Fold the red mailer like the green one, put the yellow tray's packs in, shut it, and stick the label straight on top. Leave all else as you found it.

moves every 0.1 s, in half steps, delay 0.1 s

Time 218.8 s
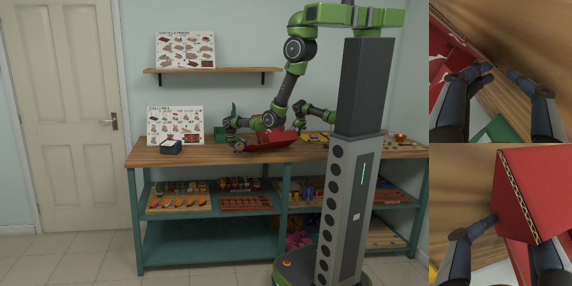C517 R635644744459591507414464464004t500489641i512509644m488510645e697591666 L549656717564569534430570489022t500519645i512479647m488482647e581585636

Lt500499500i500504499m500501500
L501496497t500496499i500506499m500504499
L488484491t500493497i500507498m500506498
L477470483501498502500t500494498m500504499
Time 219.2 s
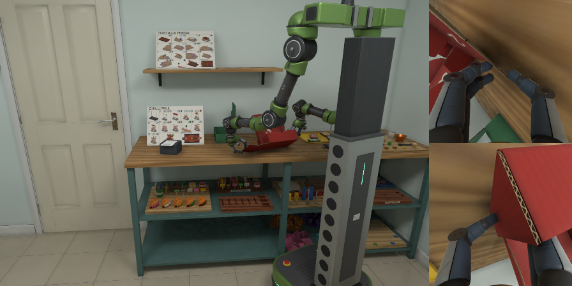C517 R635644744459591507414464464004t500489641i512509644m488510645e697591666 L549656717564569534429570489022t500520646i512478647m488483646e581585636

L465452468501494502500t500497499i500507498
R502498499503500501500m500482491 L463438454501490502500i500507498
R500502500510500503500 L464428440500484500500t500504501i500500501m500495501
R496506501517500507500 L472432444500484500500i500498501
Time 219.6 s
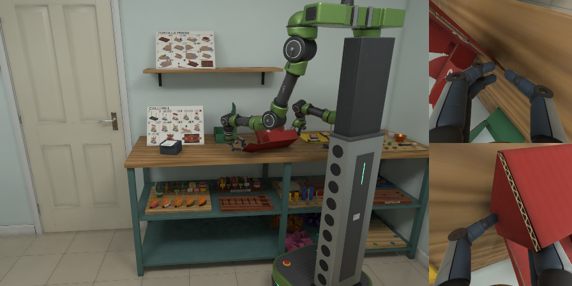C517 R635644744459591507414464464004t500489641i512509644m488510645e697591666 L544651714562570535429570488013t500515644i512484646m488487645e581586634

R494510500525498510500 L482452460t500503501m500496501
R492512503530498513500 L493474479500494500500
R492516503532498514500
R491518505534498513500
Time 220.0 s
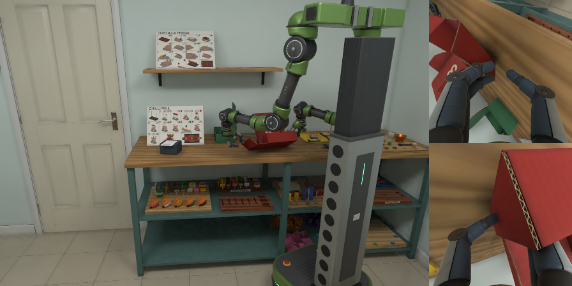C517 R634646744455588516416465459004t500489642i512509644m488510645e700591662 L540642707560570540430569483020t500519645i512482647m488482646e583588629

R489522506534496513500
R489522506537496515500
R487524507537496515500
R489526506535496515500
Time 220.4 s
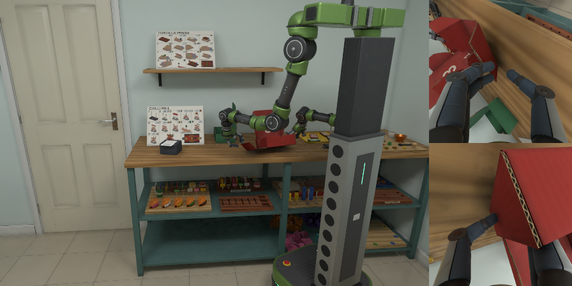C517 R632649746449580531419467452004t500489642i512509644m488510645e705591657 L540642707560570540430570483020t500519645i512482647m488482646e583588629

R489526506532498514500
R492526503530498513500
R496524499527498512500
R501520496522498509500
